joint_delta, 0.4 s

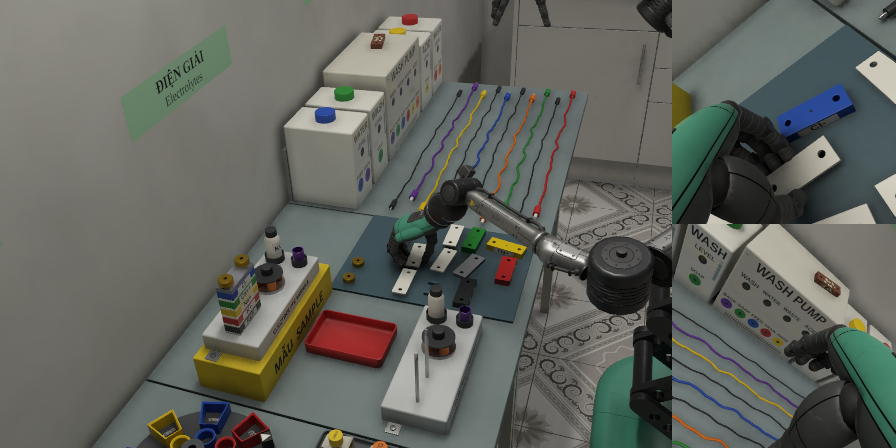R joints 130 62 -75 96 -93 97 -147, 518 -297 339, 0 0 -100, 100 0 0, 96, tips 15 -12 123, 21 106 124, 4 106 125, -13 107 122, -28 104 102. L joints 85 57 -74 94 64 -60 38, 633 245 21, 0 -8 -100, -100 6 0, 25, tips 16 -28 124, 21 -68 125, 4 -68 125, -13 -65 122, -27 -65 109. Torso joints 183. Base. Camera 292 1412 929, 34 -76 -56, -93 -35 -8

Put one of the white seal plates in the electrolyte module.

R500500500501500500500500 L510506508506512485493484t500486496i499508498m500503499r500502500l500501500 B500500500
